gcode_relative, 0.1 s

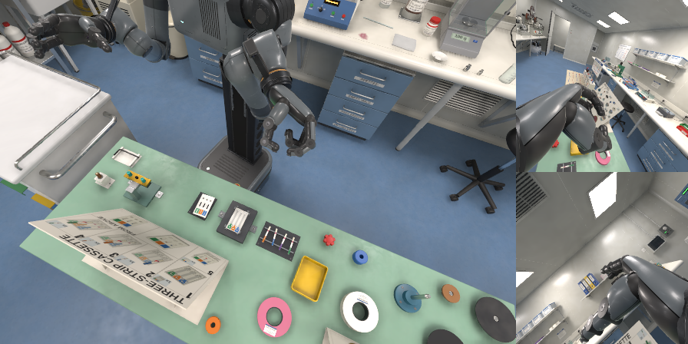R 487 -13 504, 50 86 11, 78 -50 38, 96, tips 17 -13 122, 29 106 124, 6 107 125, -18 107 121. L 432 481 445, 85 22 -49, 21 -98 -8, 8, tips 17 -28 108, 25 -61 109, 6 -44 75, -13 -41 67. Camera 683 571 825, -44 -25 -87, -56 83 5

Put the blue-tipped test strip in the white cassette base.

T2 G91 G1 X-3.3 Y2.4 Z-22.2 A-1.0 B2.8 C0.7 S6.2
T2 M100 (thumb) 0.0 5.2 0.2
T2 M100 (index) -0.2 -1.1 -0.1
